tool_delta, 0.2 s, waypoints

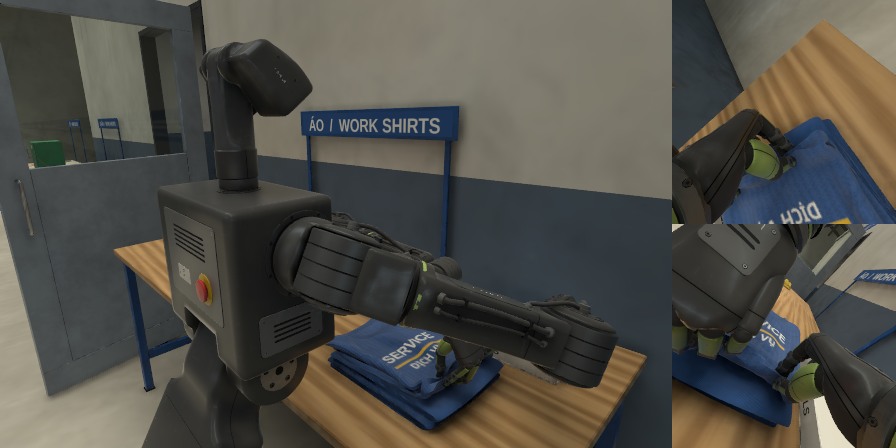R 312 540 834, -21 94 27, -63 -34 70, 2, tips 16 34 125, 22 51 126, 9 51 127, -13 48 122, -28 49 109. L 218 544 738, -22 94 25, -63 -33 70, 4, tips 16 -31 125, 22 -50 126, 6 -50 126, -13 -48 122, -27 -49 109. Base. Camera 619, -1 26 96, 100 3 0

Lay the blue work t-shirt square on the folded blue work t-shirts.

R500497502500500500499t504540480i497479490m496486493r500500499l500501500 L500496503500500500496t504460480i496522488m498512494r500500500l500499500 B500500500
